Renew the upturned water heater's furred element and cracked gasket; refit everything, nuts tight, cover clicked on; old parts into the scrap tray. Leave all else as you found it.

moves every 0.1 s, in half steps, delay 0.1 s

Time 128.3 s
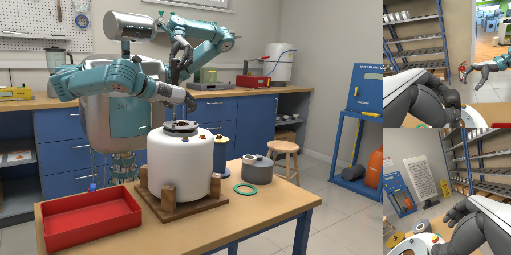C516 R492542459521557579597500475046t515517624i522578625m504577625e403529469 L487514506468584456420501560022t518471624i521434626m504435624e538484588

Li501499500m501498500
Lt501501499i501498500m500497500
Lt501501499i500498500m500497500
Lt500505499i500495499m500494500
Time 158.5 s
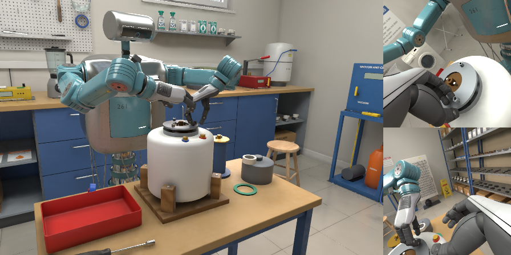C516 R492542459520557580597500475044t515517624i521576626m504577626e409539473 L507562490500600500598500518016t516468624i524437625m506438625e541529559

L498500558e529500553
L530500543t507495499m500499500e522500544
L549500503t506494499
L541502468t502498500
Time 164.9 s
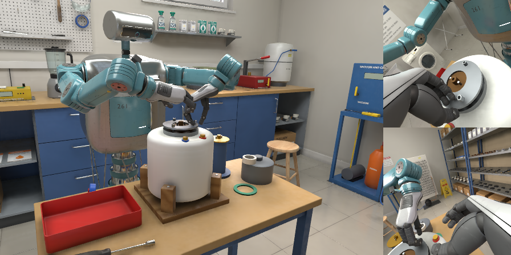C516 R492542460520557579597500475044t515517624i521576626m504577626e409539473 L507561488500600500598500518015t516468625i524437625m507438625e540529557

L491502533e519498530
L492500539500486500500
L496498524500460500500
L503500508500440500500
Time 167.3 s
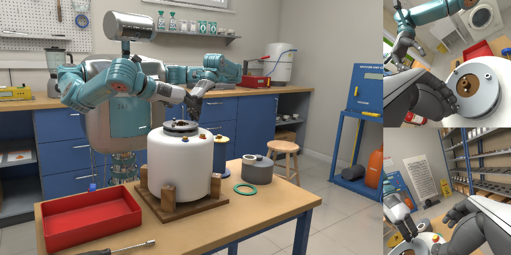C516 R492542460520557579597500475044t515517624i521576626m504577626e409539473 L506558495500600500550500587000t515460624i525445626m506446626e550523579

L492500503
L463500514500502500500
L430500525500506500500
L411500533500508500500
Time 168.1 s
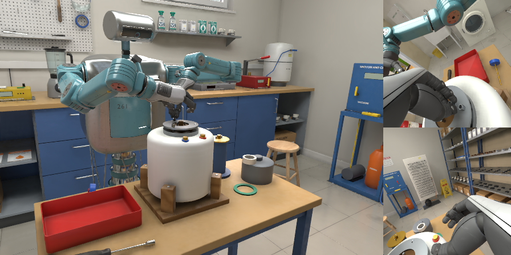C516 R492542459520557580597500475044t515517624i521576626m504577626e409539473 L485558503501600499555500584000t515460624i525445626m506446626e548521575

L452532519500504500500e494512478
L475546510m500505498e499520490
L490552505t500494498i499505498m500503498e502526498
L498538500e504520504
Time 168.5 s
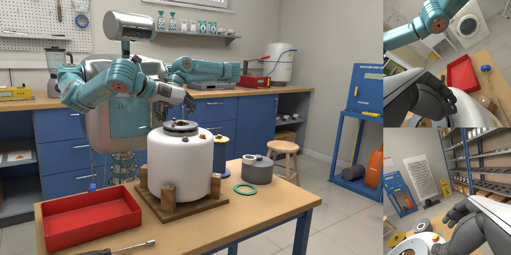C516 R492542459520557580597500475044t515517624i521576626m504577626e409539473 L474564508501600500558500582000t515460625i524445626m506446626e547522570

L502522500
L502508498
Lt500494498i499503499m500503499
Lt500498500i500501500m500501500
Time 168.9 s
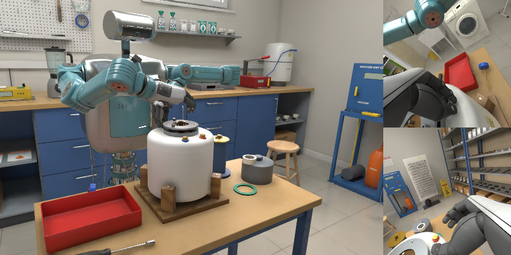C516 R492542459520557579597500475044t515517624i521576626m504577626e409539473 L474570508500600500558500582000t515461625i524446626m506446625e547525570

Lt500501500i500499500m500499500
Li500499500m500499500
Lt500502500i500498500m500498500
Lt500503500i500497500m500497500
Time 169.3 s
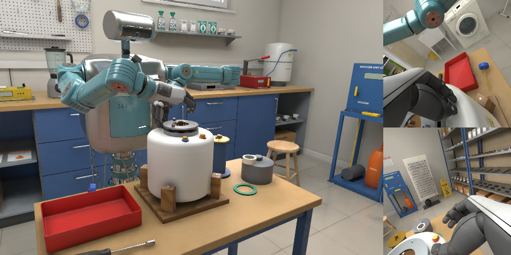C516 R492542459520557580597500475044t515517624i521576626m504577626e409539473 L474570508500600500558500582002t515462625i525444626m506444626e547525570

Lt500507500i500494500m500494500
Lt500512499i500489499m500488499
Lt500513499i499489499m500491499
Lt500511499i499494500m500495500
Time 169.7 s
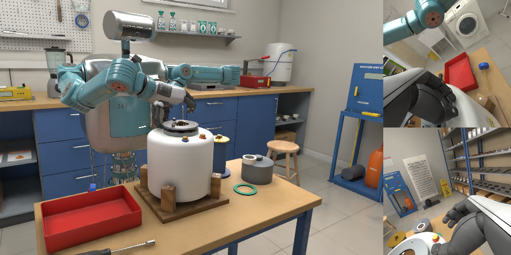C516 R492542460520557580597500475044t515517624i521576626m504577626e409539473 L474570508500600500558500582013t515467624i525439626m506438626e547525570

Lt500502500i499499500
Lt500498500m500501500
Lt500496501i500502500m500501500
hold
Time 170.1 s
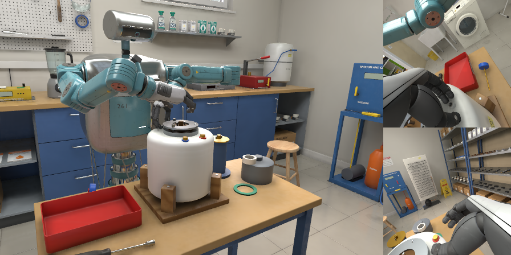C516 R492542460520557579597500475044t515517624i521576626m504577626e409539473 L474570508500600500558500582027t515475624i524433625m506433625e547525570

hold
hold
L500500500
L500496500
L500490500
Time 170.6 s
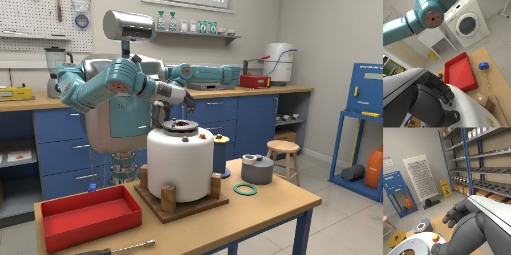C516 R492542460520557579597500475044t515517624i521576626m504577626e409539473 L474570508500600500558500582023t515473625i524434625m506434625e547525570

L500476500
L500464500
L500472500
hold
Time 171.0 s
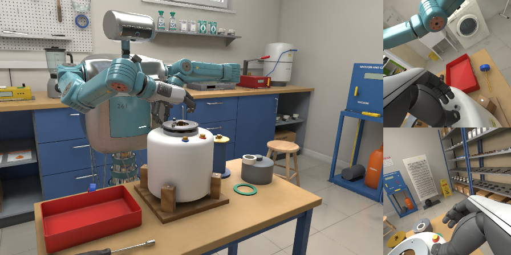C516 R492542460520557579597500475044t515517624i521576626m504577626e409539473 L474564508500600500558500582023t515472625i524434625m506434625e547523570

hold
hold
L500474500
L501454494500506500500t500497500i500502500m500503500
L511464469500534500500t500497499i500501500m500501500
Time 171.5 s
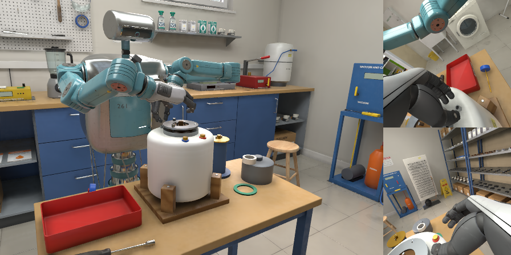C516 R492542459520557580597500475044t515517624i521576626m504577626e409539473 L474562508500600500558500582023t515472625i524434625m506434625e547521570

L523486442500566500500t500499500m500501500
L529498423500584500500t500498500m500501500
L530500419500590500500t500495499i500502500m500503499
L529500423500586500500t500499500i500500501m500501500
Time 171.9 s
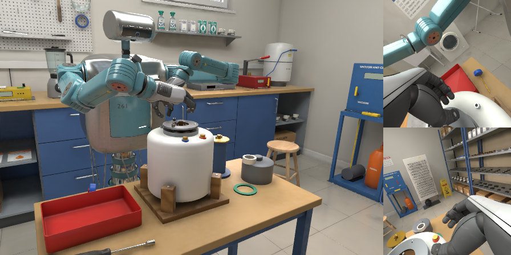C516 R492542460520557579597500475044t515517624i521576626m504577626e409539473 L478557498500600500585500553020t515470624i524435625m506436625e543524562

L525500429498578500500t500496499i500502500m500502500
L524502435498572500500t500501501m500500501
L523508442498564498500t500501500
L518514456498548498500
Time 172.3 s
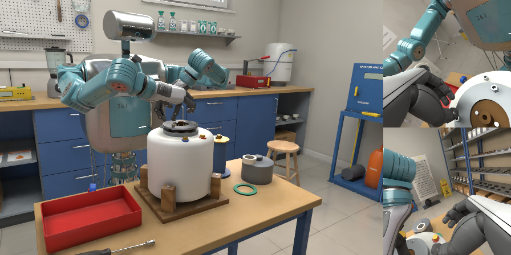C516 R492542460520557579597500475044t515517624i521576626m504577626e409539473 L483557483499600501600501497014t515467624i524437625m506438625e527526543

L510524477498526496500t500501500
L505526493500508496500
L504516500
hold
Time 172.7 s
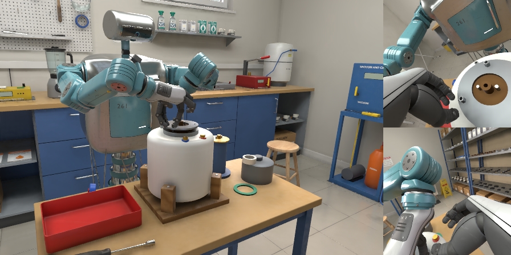C516 R492542460520557579597500475044t515517624i521576626m504577626e409539473 L485561477499600500597501475016t515469624i524437625m506437626e515526535

hold
hold
L486500525e532504521
L477500552e558510541
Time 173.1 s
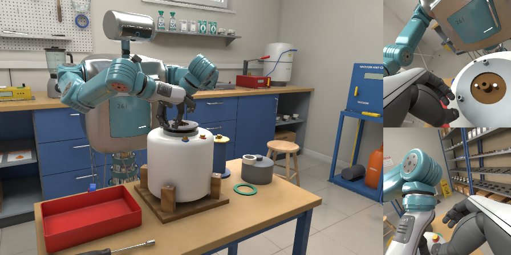C516 R492542459520557580597500475044t515517624i521576626m504577626e409539473 L484562477500600500597500475016t515469624i524438625m506437626e515526535

L504500560e563512546
L539500549e550508541
L556502517t508497500
L551502487t509496500i504508499
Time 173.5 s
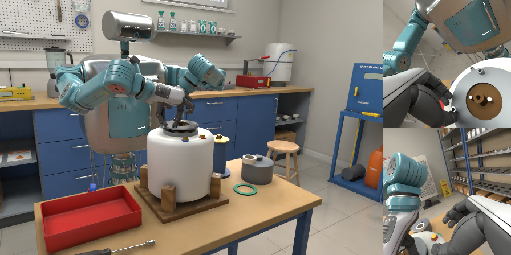C516 R491543458521557580597500475044t515517624i521576626m504577626e409539473 L486562484500600499597500476021t512471625i521432626m506437626e526528542

L504502453t503498500i502505499
L465506451t499500500i500501500m499509497
L451504491m499508497
L463500536m500502499
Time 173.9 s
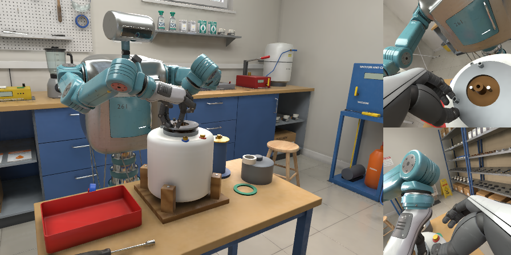C516 R492542459520557580597500475044t515517624i521576626m504577626e409539473 L485562478500600500597500475016t517468625i525437626m506437625e519526537

L503500556e557510545
L541500548m500499501e550504543
L556502517t508496499e515496515
L548502481t509495499i503507498m500499500
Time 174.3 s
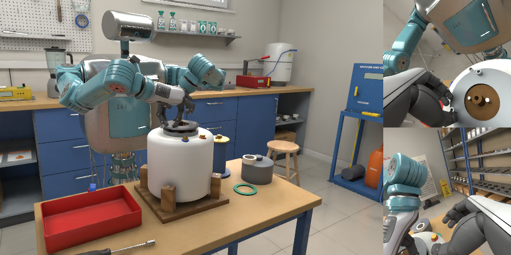C516 R491543458521557580597500475044t515517624i521576626m504577626e409539473 L486562485500600500597500476019t512471625i522435626m506438625e526528542

L499500450t503498500
L463504449t499500500i501500500m499508497
L453502490m500507497
L465500535i499502500m500502500
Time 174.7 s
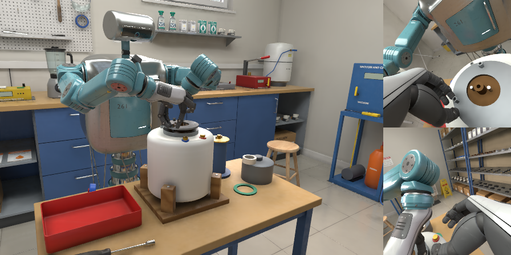C516 R492542459520557580597500475044t515517624i521576626m504577626e409539473 L485562478500600500597500475016t516468624i524437625m506437625e518526537

L503498556
L539500547m500499501e550504541
L549500507
L537500462t505497500
